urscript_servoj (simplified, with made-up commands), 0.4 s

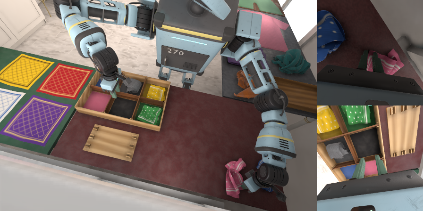R joints 144 59 -122 121 101 -78 -33, 418 -289 203, 1 1 -100, 100 -1 1, 30. L joints 94 35 -80 39 76 -69 -137, 658 446 14, 15 8 -99, 61 -80 3, 15. Torso joints 443. Base. Camera 785 -43 793, -51 -4 -86, -22 97 9
right: servoj([2.5113, 1.0381, -2.1276, 2.1110, 1.7679, -1.3573, -0.5831])
right: rq_move(185)
left: servoj([1.6350, 0.6105, -1.4049, 0.6795, 1.3253, -1.2079, -2.3972])
left: rq_move(221)
set_torso([0.443])
set_base([0.000, 0.000, 0.0000])

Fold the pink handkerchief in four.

right: servoj([2.5114, 1.0362, -2.1269, 2.1093, 1.7689, -1.3576, -0.5831])
left: servoj([1.6287, 0.6048, -1.3960, 0.6703, 1.3324, -1.1938, -2.4041])
left: rq_move(235)
